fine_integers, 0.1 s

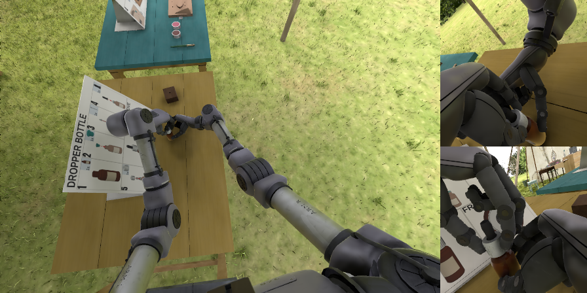R 606 105 40, -27 83 -49, 91 38 14, 25, tips 15 24 125, 22 65 125, 5 63 126, -12 43 56, -28 40 51. L 598 107 88, -1 0 -100, -65 76 0, 19, tips 15 -30 124, 22 -64 125, 5 -65 125, -11 -40 62, -27 -38 57. Base. Camera 214 -16 747, 35 -10 -93, -28 -96 0
60599,10519,3975,-11457,-18843,-8338,2530,1475,2386,12499,2207,6499,12535,500,6332,12582,-1180,4315,5590,-2767,3976,5055,59809,10726,8812,10851,-29389,-13,1936,1467,-2991,12367,2198,-6397,12480,500,-6456,12478,-1137,-3986,6204,-2710,-3763,5660,0,0,0

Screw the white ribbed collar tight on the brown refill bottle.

60417,10622,3628,-11474,-18869,-8327,1022,1634,5392,11559,2011,4370,11699,500,5501,12316,-1168,4290,5579,-2741,3967,5089,59844,10840,8712,4648,-31037,-150,436,1607,-3979,12081,2201,-5916,12359,500,-5940,12313,-1137,-3986,5904,-2710,-3763,5460,-4,-5,-1
